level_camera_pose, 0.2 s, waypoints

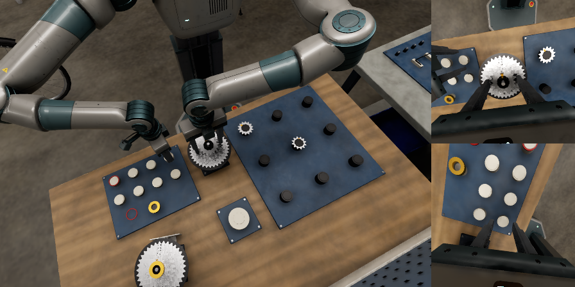R -233 746 320, 0 100 0, -57 0 82, 53. L -66 672 316, 1 100 0, 91 -1 42, 76. Base. Camera 799, -5 90 43, 100 6 0
R442686330500600500443500582053 L484668329501600500591499542076 B500500500

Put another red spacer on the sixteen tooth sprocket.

R442683330 L485661330
